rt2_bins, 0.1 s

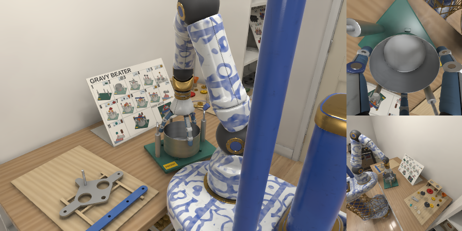R 357 -127 976, 1 -1 -100, -4 100 -1, 142, tips 0 -82 146, 71 41 147, -71 41 147. Base. Camera -211 557 1526, 59 -66 -47, -74 -67 0

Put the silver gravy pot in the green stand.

0 128 128 131 128 128 128 0 128 128 128 128 128 128 128 128 128 128 128 128
